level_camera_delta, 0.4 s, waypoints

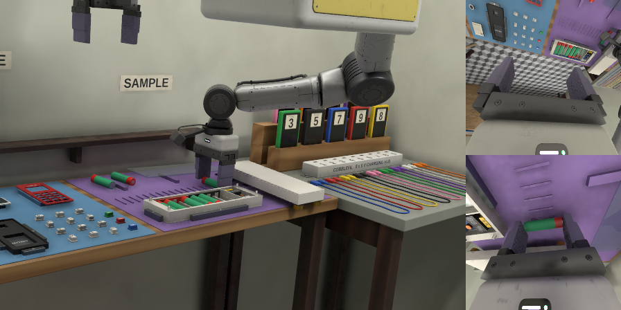R -10 380 1433, 0 100 0, -68 1 73, 64. L -224 73 1202, 0 100 0, 68 0 73, 94. Base. Camera 405, 2 22 98, 100 -9 0

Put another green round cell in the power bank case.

R499488498500500500490 B500500500
